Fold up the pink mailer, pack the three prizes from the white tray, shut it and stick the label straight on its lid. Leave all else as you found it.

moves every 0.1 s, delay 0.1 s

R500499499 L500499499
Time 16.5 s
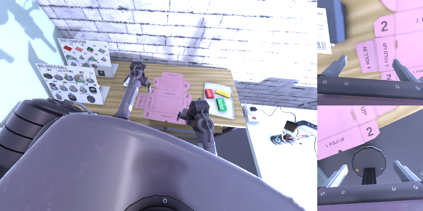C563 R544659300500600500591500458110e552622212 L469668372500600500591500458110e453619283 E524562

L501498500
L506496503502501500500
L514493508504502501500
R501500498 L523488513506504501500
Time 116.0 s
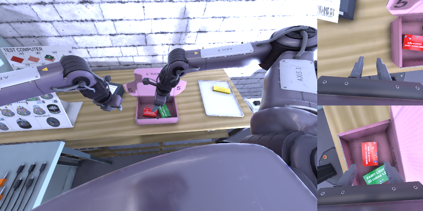C556 R500624334469595504512500599069e594538314 L444622326503598521599500487030e388536266 E482556

R552500500499502499500
R551500500500502498500
R551500500500502497500
R551499501499502497500
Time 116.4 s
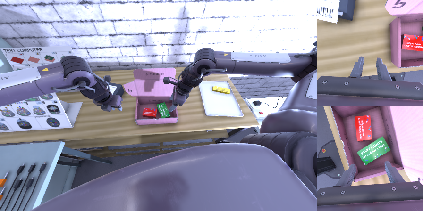C556 R523624334471596504515500599069e610542298 L444622326503598521599500487030e388536266 E482556

R551500501499502497500
R551500502500502497500
R550500506500502498500
R549500512500502498500
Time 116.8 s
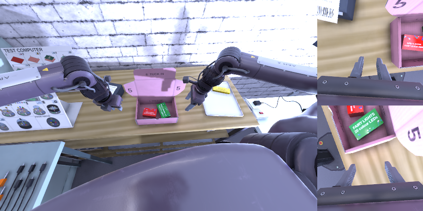C556 R546624335474597504518500598069e620548283 L444622326503598521599500487030e388536266 E482556

R546501519499502497500
R543502526499502497500
R541502529500502497500
R541502529500502497500
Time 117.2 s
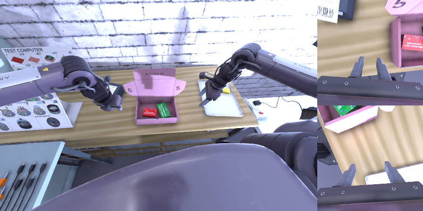C556 R566625345477597504521501598069e621549281 L444622326503598521599500487030e387536266 E482556

R541501529500503497500
R541501529500503497500
R541502529500502497500e490492519
R540502530500502497500e487490522
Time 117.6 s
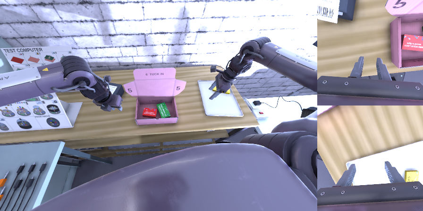C556 R585626358481598504525501597069e618547287 L444622326503598521599500487030e387536266 E482556

R540501530500502497500e485491525
R541500530500502498500e481491528
R541501529500502498500
R540504528500503497500
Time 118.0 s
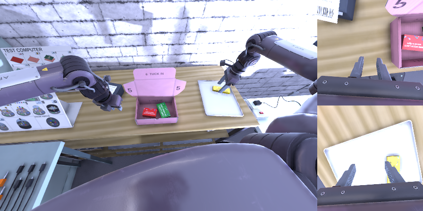C556 R604627372484599503527501596069e610543298 L444621326503598521599500487030e387536265 E482556

R533516523
R523525516
R512519507501500499500
R503506501
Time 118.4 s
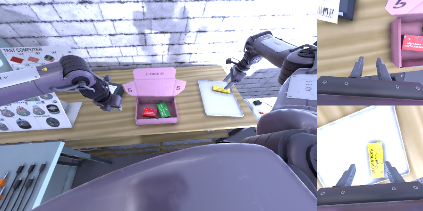C556 R617635381486599503529501596069e598548310 L444621326503598520599500487030e387536265 E482556

hold
hold
hold
hold
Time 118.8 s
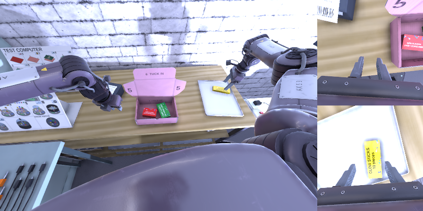C556 R617635382486599504529500596069e598548311 L444621326503598521599500487030e387536265 E482556

R498500497
R497499496
hold
hold
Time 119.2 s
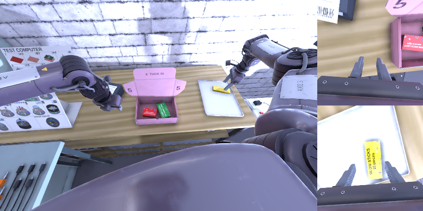C556 R617635381486599504529500596069e599547310 L444621326503598520599500487030e387536265 E482556

hold
R500509503500499500500
R501520508500498499500
R499525506500498499500
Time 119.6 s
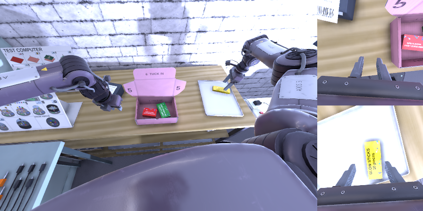C556 R617638383486599504528500596069e593552315 L444621326503598521599500487030e387536266 E482556

R498524501500499500471
R500518497
R500511496
hold
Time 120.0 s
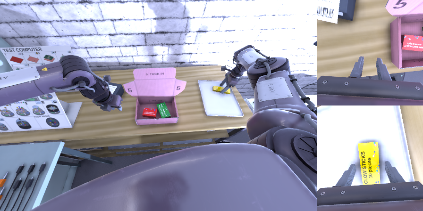C556 R617648384486599503527501596069e589558316 L444621326503598520599500487030e387536265 E482556

hold
hold
R498499497
hold
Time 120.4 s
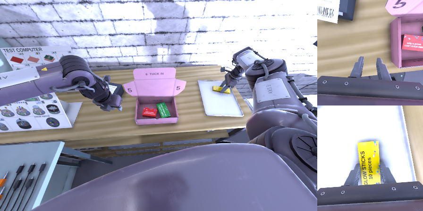C556 R617649384486599503527501596044e589559316 L444621326503598521599500487030e387536265 E482556

R499499497500500500495
hold
hold
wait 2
R498476497
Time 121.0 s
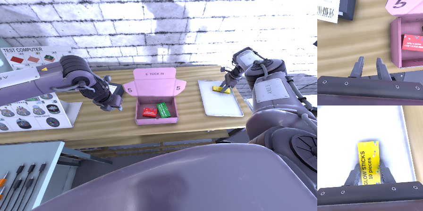C556 R617649384486599503527501596044e589559316 L444621326503598521599500487030e387536265 E482556

R498454497
R494446493
R488452486
R480468479
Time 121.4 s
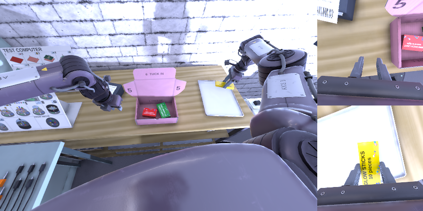C556 R616631383487599504527500596044e598545311 L444621326503598520599500487030e387536265 E482556

R473485474500500500500
R468493471
R462495468
R459497465
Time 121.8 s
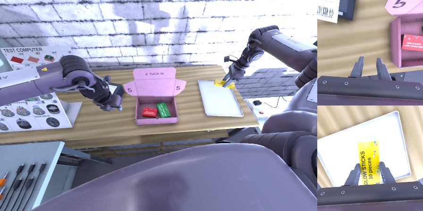C556 R604625373487599504527500596044e612544295 L444621326503598521599500487030e387536265 E482556

R459497463
R459498463
R459498463
R460498464
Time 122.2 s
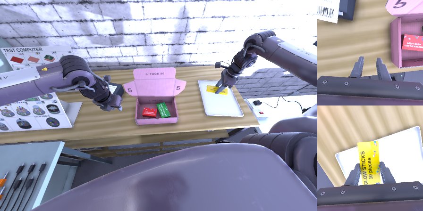C556 R586624357487599504527499596044e619548284 L444621326503598520599500487030e387536265 E482556

R460499464
R459499464
R458498464
R457498469
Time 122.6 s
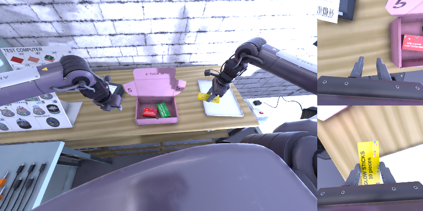C556 R569624342487599504527500596044e621549281 L444621326503598520599500487030e387536266 E482556

R454499476
R450499484e484487529
R448499493e477482538
R447499498
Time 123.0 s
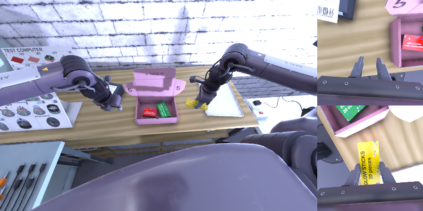C556 R548624334487599504527500596044e615545292 L444622326503598521599500487030e387536266 E482556

R447499498
R447499497
R448499497
R448498498e456490533
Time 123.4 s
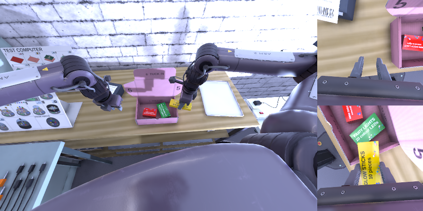C556 R525624333487599503527500596044e599539309 L444621326503598520599500487030e388536266 E482556

R448499498e453490530
R450502499
R455510500
R467512500
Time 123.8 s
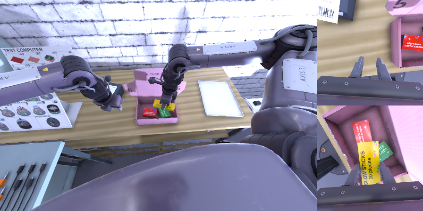C556 R502625333487599503527500596044e579538321 L444622326503598521599500487030e388536266 E482556

R484506499
hold
hold
hold
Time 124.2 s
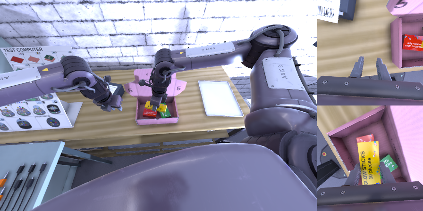C556 R496628333487599503527500596044e575539322 L444622326503598521599500487030e388536265 E482556

hold
hold
R502499501
hold
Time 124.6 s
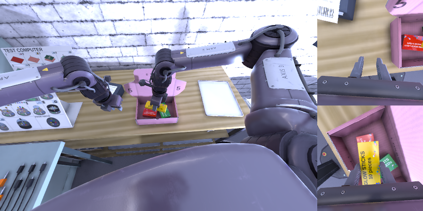C556 R496628333487599503527500596044e576539322 L444622326503598521599500487030e388536265 E482556

hold
hold
hold
R500512502
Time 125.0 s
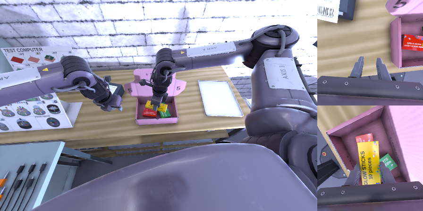C556 R496628334487599503527500596044e576538322 L444622326503598521599500487030e388536266 E482556

R500524504
R500528503e493511503
R500526502
R501520501
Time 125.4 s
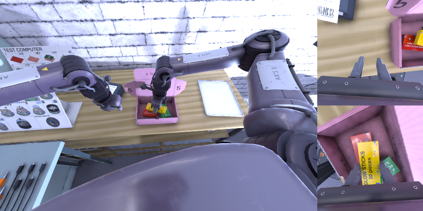C556 R496638336487599503527501596044e574542323 L444621326503598520599500487030e388535265 E482556

R501514499501500500512
R500507498
R500501499
hold
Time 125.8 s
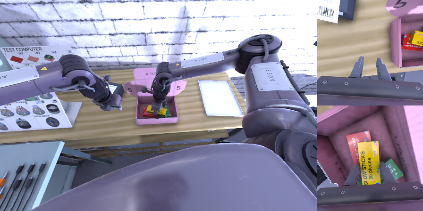C556 R496642336487599504527500596050e573545324 L444621326503598521599500487030e388535265 E482556

hold
hold
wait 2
R500478498 L501492503504512496500
R502458497500500500494 L502484508507524492520
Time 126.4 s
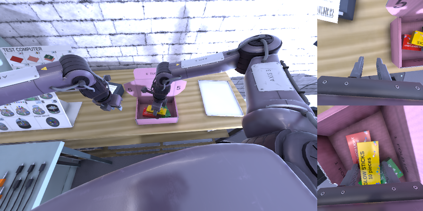C556 R496641335487599504527500596056e574543323 L445621326504598521599499485030e386536263 E482556

R508452497e513477493 L501481510509527491500e484500478
R518457498500499501500e523480489 L501482511509528491500e487500481
R532468500500497507500e546493478 L502484514509528491500e491502486
R544480502501494512500e565507464 L504487516509528491500
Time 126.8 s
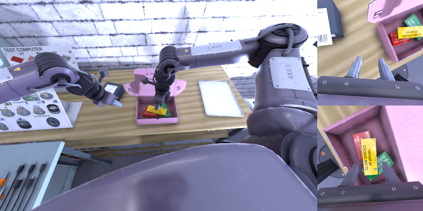C556 R502623336484599504526500597050e588537317 L445614332528592527583491445050e381537255 E482556

R549486503501492515500e570514452 L505489518509528491500
R549488502501492516500 L504491519509528491500
R548489502502492516500 L502493519509528491500
R547488503502492515500 L500495519509527491500
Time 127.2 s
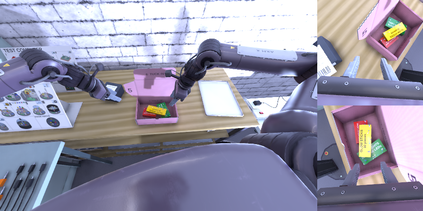C556 R523616336462592503514503599050e615544292 L446609340551583521551491414050e381538257 E482556

R546488505502493515500 L500496519509527491500
R544488508501492515500 L501496520508526491500
R533487521501492515500 L502496520506520494500
R520487535502493515500 L501496518504512497500
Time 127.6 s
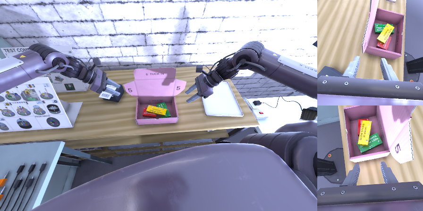C556 R543611340441581499502502600050e623550277 L447607349568573507512498401050e390538269 E482556

R505489542501495510500 L500497511502505498500
R494491541501497505500
R492494525
R496497506
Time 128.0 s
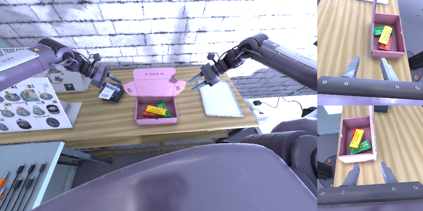C556 R544607358430572496495500600050e617547287 L447607353570572503505500400050e393537271 E482556

hold
hold
hold
hold
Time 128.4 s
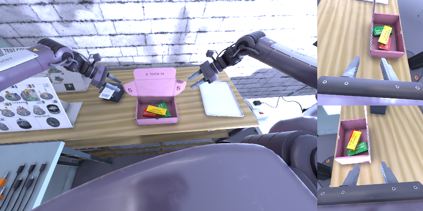C556 R544606359431572497495500600050e617547288 L447606353570572504505500400050e393537272 E482556

L498500499
R498499498 L497500499
R498499498
hold
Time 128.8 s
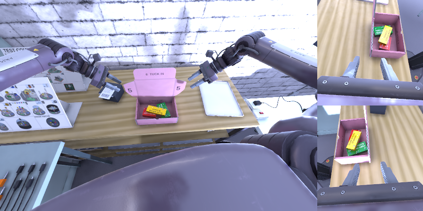C556 R544607358431572497495500600050e617547288 L447607353570572504505500400050e393537272 E482556

hold
R486502498 L513502499
R473504496 L526505499
R469504496 L531505500
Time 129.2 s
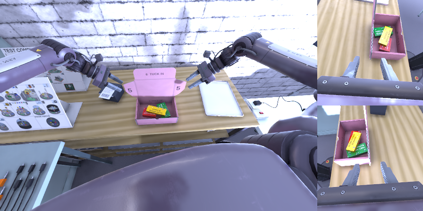C556 R538608358431572497495500600050e616547290 L452608354570572503505500400050e394539273 E482556

R471504496500500500460e493495512 L529504500500500500460
R482502497500500500460 L518502499500500500460
R494499498500500500460 L505500498500500500460
hold
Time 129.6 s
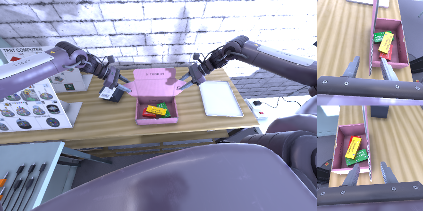C556 R530609357431572496495500600050e615546292 L461609354569572503505500400050e396541275 E482556

hold
R500499499500500500460 L499499498500500500460
R500499499500500500472 L499499499500500500473
hold
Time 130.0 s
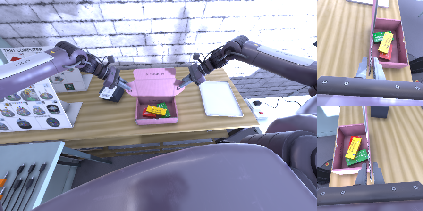C556 R530609357431572496495500600010e615546292 L460609354569572503505500400009e396540275 E482556

L500499498
hold
hold
hold
R499499498500502500500 L500499498501498500500
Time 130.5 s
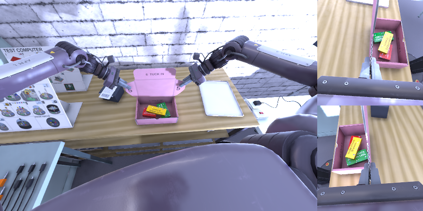C556 R530609357431572496495501600002e615546292 L461609354569572503505499400002e396540275 E482556

R499499496501510500500 L500500496501490500500e489505489
R499499494501518500500 L500500493500481500500e478509479
R498499492500525500500 L501500491500475500500
R497499491500528500500 L502500491500472500500
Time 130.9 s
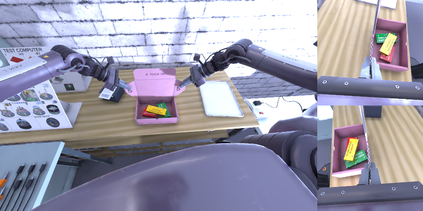C556 R530609356432572510514500599002e620549283 L461609352567572517525500403002e387544266 E482556

R496499492500529500500 L503500492500471499500
R496499493500530500500 L504500493500471499500
R495500493500530500500 L505500494500471500500e494504491
R494500493500529500500 L505500494500471500500e499501499
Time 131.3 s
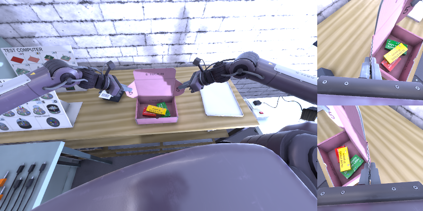C556 R529609353443572540557500582002e623551274 L462609350553572545565501424002e381548258 E482556

R494500494499528500500e498500507 L506500494499471500500e504501507
R493500494499528500500e490494528 L506500495499471500500e510501515
R493500496499528499500e482488543 L506500497500473500500e515499521
R493501496499526499500e473485554 L506501498500474500500e522498528
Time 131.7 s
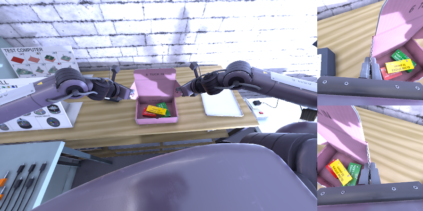C556 R527609351462572558584500554003e622550280 L465609348531572562589500455002e382549261 E482556

R494501497500520500500e472487548 L504500499500480500500
R496500499500512500500 L502500500500488500500
R497500499499508499500 L501500499500491500500
R497500498500508499500 L501500499500491500500
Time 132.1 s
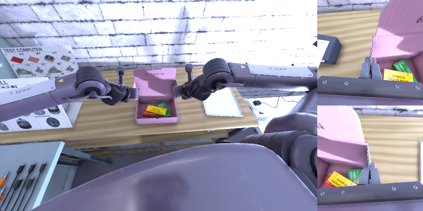C556 R525609350483572567597501525002e609544300 L467609347510572569599500485002e391548271 E482556

R497500498500508499500 L501500499500492500500
R496500499500507500500e480504521 L501500499500492500500
R497500499500505500540e488525512 L501500499500492500540
R501501499499496500540e514527489 L499500499499502500540
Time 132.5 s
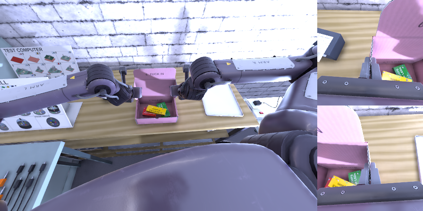C556 R524609350491572569599500513002e602547308 L468609347501572570600500498002e397547277 E482556

R505501499499484500540 L496501499499515500540
R507502499499478500540 L494501498500522500540
R507501500500476500540 L494500499500525500540
R505498503501475500540 L494498501500526500533e478499474
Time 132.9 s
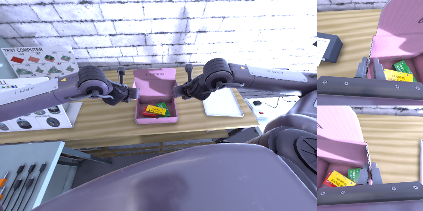C556 R526610350475573564593501536022e618550287 L466610347517572567597500476029e386549266 E482556

R504498504501474500500 L493498502501525499500
R505498503501476500500 L493499502501523499500
R506498501500479501500 L493500500500521500500
R511499494500486501500 L489499492500514500500
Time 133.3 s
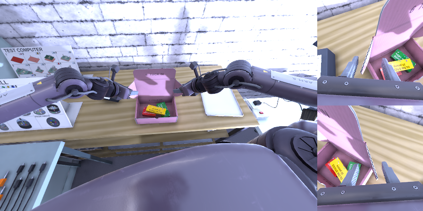C556 R528609352453572551574500568055e623549274 L463609348540572557582500442055e380549258 E482556

R518499485500493500500 L483499482500507500500
R522498479500496500500 L480499476500504500500
R523498480501495500500 L478499477500504500500
R518500496501489501500 L481501493500511499500e494498489
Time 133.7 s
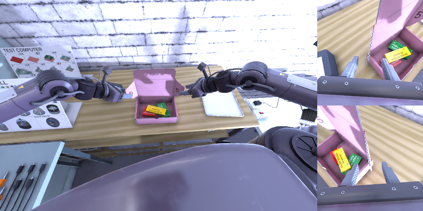C556 R537609346447572545565500576055e626547260 L456609341547572552574500433055e375549247 E482556

R511503514500481502500 L486503513501520498500e503496509
R507505526500476502500e496506532 L489504525501524498500
R507505527500475501500 L490505526500525498500
R506502524501475502500 L492502523501525498500e523492537
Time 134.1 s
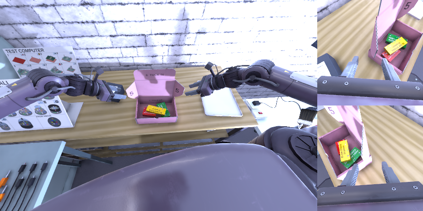C556 R541611352436570531544501590055e625548267 L450611346560570539555500417055e377549252 E482556

R503499521501475502500 L494498520502525498500
R493499515501475502500 L503499515501525498500
R483499511501476502500 L514499513501524498500
R485499506501484502500 L512499508501515499500
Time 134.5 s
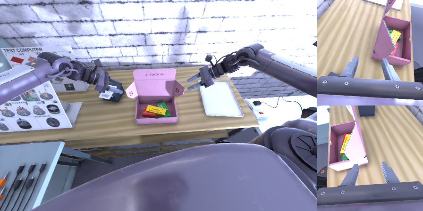C556 R541611361426567501502501600055e616551291 L450611356573568510514499401055e394543273 E482556

R493499501 L505499502501505500500
hold
L499497495
hold
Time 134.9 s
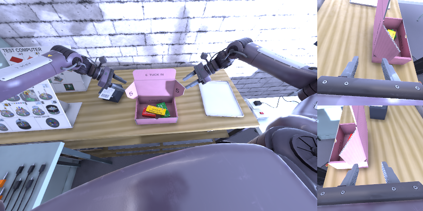C556 R538611362425566494492500600055e614551292 L452611357574567504505500400055e396543275 E482556

hold
hold
R500501500 L500500500
hold
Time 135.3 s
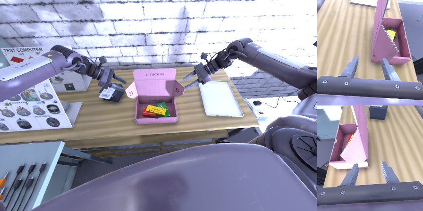C556 R538611362425566494492500600055e614551293 L452611357574567504505500400055e397543275 E482556

hold
R490497492500501499500 L509499494500500499500
R480497486500502499500 L519499490
R480498484 L520499487
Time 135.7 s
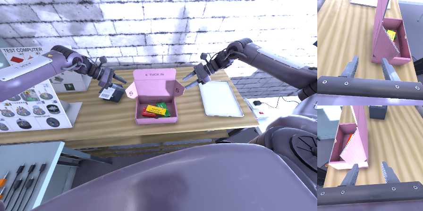C556 R535611361426567495493500600055e615551292 L455611356574567504505500400055e396544275 E482556

R484499485 L516499487
R484499488 L517499489
R482499491 L518499492
R480499491 L519499493
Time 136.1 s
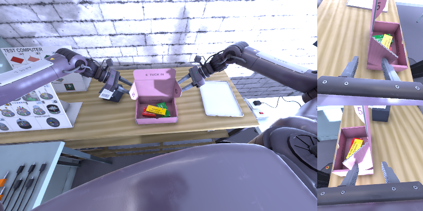C556 R528611356426567495494500600055e616552291 L463611352574567504505500400055e394545273 E482556

R479499491 L520499494
R479499496 L520499499
R480499503500500500460e490499516 L518499505500500500460
R487499505500500500460 L512499506500500500460
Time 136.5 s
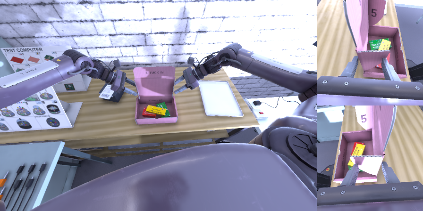C556 R519611354426567495494500600055e613552295 L472611352574567504505500400055e396546276 E482556

R494499504501500500460 L505500504500500500460
R497499501 L501499501500500500460
R497499500 L501499499501500500461
R497499500500501500460 L502499499
